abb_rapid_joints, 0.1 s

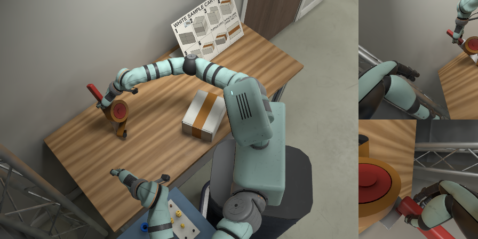R joints 71 49 -50 70 81 -54 -38, 718 -225 182, 61 -30 -73, 35 93 -10, 17, tips 14 23 105, 21 53 105, 3 52 104. L joints 70 82 -34 132 88 -74 71, 477 174 352, 31 -15 -94, -85 39 -35, 78, tips 13 6 105, 18 -84 106, 3 -85 106. Torso joints 232. Base. Camera 197 500 1419, 11 -48 -87, -99 -16 -4
T_ROB_R: MoveAbsJ [70.6,48.7,-49.5,70.3,80.9,-53.6,-37.9], vmax, fine, tool0;
T_ROB_R: g_MoveTo 16.5;
T_ROB_R: Set_thumb [14.4,23.0,104.7];
T_ROB_R: Set_index [21.1,52.7,105.3];
T_ROB_R: Set_middle [3.1,51.6,104.4];
T_ROB_L: MoveAbsJ [69.7,82.1,-34.4,132.3,87.8,-74.4,71.3], vmax, fine, tool0;
T_ROB_L: g_MoveTo 77.9;
T_ROB_L: Set_thumb [12.9,6.1,104.6];
T_ROB_L: Set_index [18.1,-84.2,105.9];
T_ROB_L: Set_middle [3.3,-84.7,105.5];
Set_torso [231.6];
Set_base [0.0,0.0,0.0];

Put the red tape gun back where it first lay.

T_ROB_R: MoveAbsJ [70.7,49.5,-50.4,71.4,76.7,-56.4,-25.8], vmax, fine, tool0;
T_ROB_R: g_MoveTo 1.6;
T_ROB_R: Set_thumb [13.0,48.8,94.9];
T_ROB_R: Set_index [17.3,35.1,98.4];
T_ROB_R: Set_middle [3.0,47.7,103.4];
T_ROB_L: MoveAbsJ [69.7,82.2,-34.3,132.3,87.8,-74.3,71.3], vmax, fine, tool0;
T_ROB_L: g_MoveTo 77.6;
T_ROB_L: Set_thumb [12.8,6.0,104.0];
T_ROB_L: Set_index [17.7,-83.4,106.2];
T_ROB_L: Set_middle [3.3,-84.1,105.4];
Set_base [-0.1,0.1,0.0];
